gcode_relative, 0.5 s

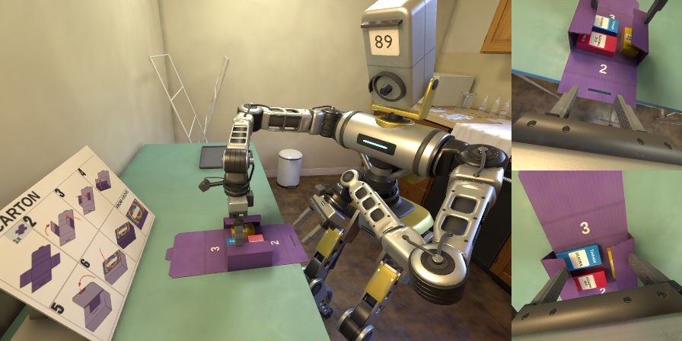R 498 -127 66, 0 -1 -100, -41 -91 1, 110. L 327 -34 42, 59 -26 -76, -40 -92 0, 66. Base. Camera 777 364 526, -51 -74 -44, -83 56 3

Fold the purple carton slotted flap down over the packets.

T2 G91 G1 X-18.7 Y2.6 Z-11.7 A0.4 B-0.2 C0.0 S65.8
